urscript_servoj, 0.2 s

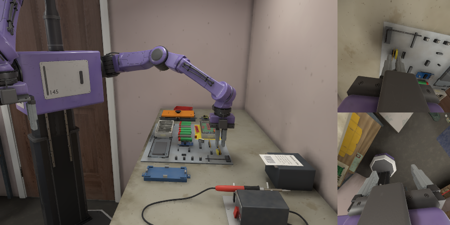R joints 169 -16 -13 122 40 -63 -8, 416 -280 228, 0 0 -100, 0 -100 0, 94. L joints 105 23 20 44 -7 -76 -33, 648 381 54, -1 -1 -100, -77 -64 1, 13. Torso joints 749. Base. Camera 1125 -410 439, -67 69 -27, 72 70 -1
servoj([2.9534, -0.2857, -0.2325, 2.1211, 0.6940, -1.0940, -0.1348]) # right
rq_move(0) # right
servoj([1.8292, 0.3982, 0.3526, 0.7727, -0.1176, -1.3260, -0.5689]) # left
rq_move(218) # left
set_torso([0.749])
set_base([0.000, 0.000, 0.0000])

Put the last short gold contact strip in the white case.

servoj([2.9537, -0.2850, -0.2333, 2.1205, 0.6939, -1.0955, -0.1345]) # right
servoj([1.8015, 0.3912, 0.3524, 0.7564, -0.1223, -1.2989, -0.5806]) # left
set_base([0.000, 0.000, 0.0001])
